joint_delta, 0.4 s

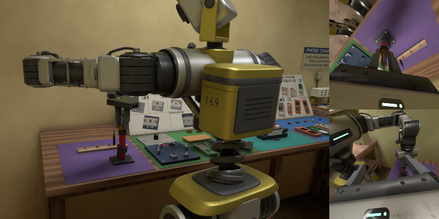R joints 36 35 -16 116 -55 87 -49, 320 -76 326, -35 91 -23, 92 38 8, 110. L joints 86 39 -90 117 -94 89 -164, 373 118 143, 0 0 -100, 88 47 0, 24. Torso joints 424. Base. Camera -528 505 452, 82 -52 -24, -52 -85 5

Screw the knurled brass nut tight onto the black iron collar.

L499500501500500501526515 B500500500
